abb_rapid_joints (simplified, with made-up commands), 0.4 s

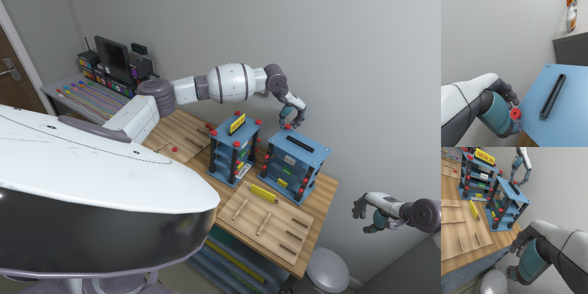R joints 119 59 -111 101 99 -40 -10, 732 -244 197, 1 0 -100, 67 74 1, 31, tips 22 32 153, 33 84 154, 9 83 154. L joints 103 40 -78 76 79 -61 9, 901 194 272, -1 0 -100, -89 46 1, 35, tips 21 -30 154, 34 -85 155, 9 -85 155. Torso joints 514. Base. Camera 68 -180 890, 54 51 -67, 72 -69 5
T_ROB_R: MoveAbsJ [118.6,58.5,-110.8,101.1,99.0,-40.3,-9.6], v10, fine, tool0;
T_ROB_R: g_MoveTo 30.9;
T_ROB_R: Set_thumb [21.8,32.0,152.7];
T_ROB_R: Set_index [33.4,83.5,154.5];
T_ROB_R: Set_middle [9.3,83.1,154.2];
T_ROB_L: MoveAbsJ [102.7,39.9,-78.4,76.2,78.8,-60.9,9.4], v10, fine, tool0;
T_ROB_L: g_MoveTo 34.8;
T_ROB_L: Set_thumb [21.1,-30.0,153.6];
T_ROB_L: Set_index [33.7,-85.5,154.9];
T_ROB_L: Set_middle [8.6,-84.9,154.6];
Set_torso [514.2];
Set_base [0.0,0.0,0.0];

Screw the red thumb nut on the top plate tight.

T_ROB_R: MoveAbsJ [118.6,58.5,-110.8,101.1,99.1,-40.3,-9.7], v10, fine, tool0;
T_ROB_R: g_MoveTo 30.7;
T_ROB_R: Set_thumb [21.7,32.2,152.6];
T_ROB_R: Set_index [33.4,83.4,154.5];
T_ROB_L: MoveAbsJ [104.6,37.5,-82.1,82.2,55.9,-74.2,57.8], v60, fine, tool0;
T_ROB_L: g_MoveTo 34.7;
T_ROB_L: Set_thumb [20.9,-29.5,153.6];
T_ROB_L: Set_index [33.7,-85.5,154.7];
T_ROB_L: Set_middle [8.6,-84.7,154.5];
Set_base [0.1,0.1,0.0];
